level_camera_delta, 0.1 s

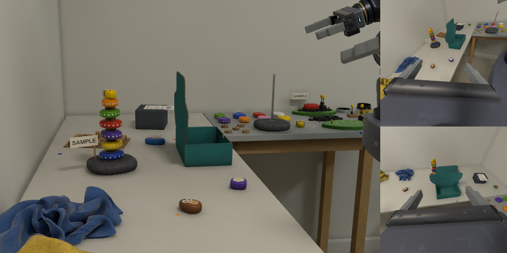R 346 30 1315, -93 37 3, -1 -10 99, 110. L 312 74 815, -61 36 71, 79 28 54, 110. Base. Camera 407, 0 22 97, 100 -1 0

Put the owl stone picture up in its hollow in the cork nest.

R500500502500500500500 L501499502 B500510510
